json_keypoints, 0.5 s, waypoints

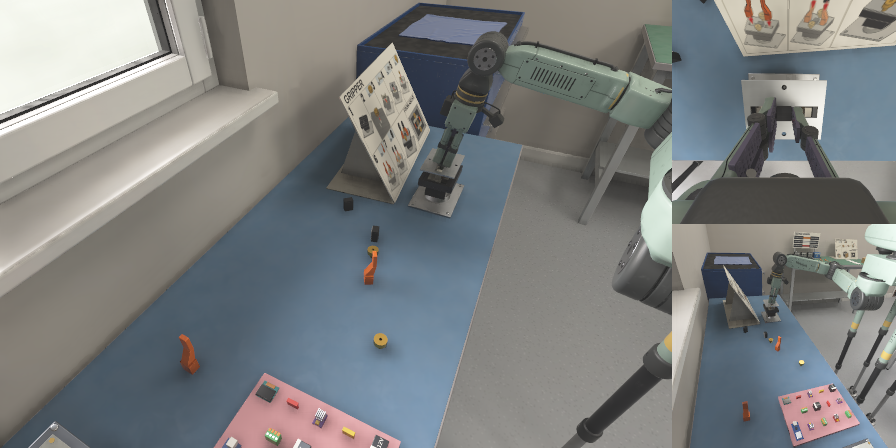R 619 -355 127, 18 1 -98, 9 -100 1, 19. Base. Camera 405 480 627, 41 -63 -66, -85 -53 -2
{"arm": {"points": [597.9, -355.9, 245.3, 617.7, -335.1, 127.1, 621.2, -374.3, 127.4]}, "base": [0.0, 0.0, 0.000]}

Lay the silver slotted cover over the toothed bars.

{"arm": {"points": [598.6, -355.6, 222.3, 618.9, -344.5, 104.2, 620.7, -364.6, 104.3]}, "base": [-0.1, 0.1, 0.000]}
